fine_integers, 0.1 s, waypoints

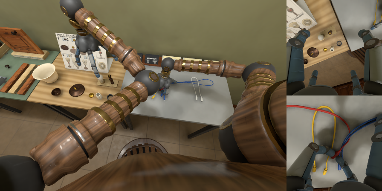R 550 -237 2, -1 3 -100, -96 -29 0, 12, tips 0 -11 163, 146 1 157, 0 20 162, -145 0 158. L 657 166 287, 0 0 -100, 0 -100 0, 195, tips 0 110 179, 110 0 179, 0 -110 179, -110 0 179. Base. Camera 101 -14 799, 47 -8 -88, -18 -98 0
55036,-23712,241,-25121,18577,455,1178,0,-1131,16263,14647,83,15707,-14,2007,16198,-14544,-18,15794,65682,16581,28679,-31401,0,34,19540,0,10978,17883,10974,4,17884,1,-10975,17884,-10984,4,17878,0,0,0

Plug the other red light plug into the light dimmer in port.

54925,-23773,-29,-25114,18523,582,297,0,-766,15939,14001,14,16256,-12,1279,15837,-13844,-18,16394,65724,16554,28711,-31409,3,19,19540,0,10978,17883,10974,4,17884,1,-10975,17884,-10984,4,17878,-15,-53,-1
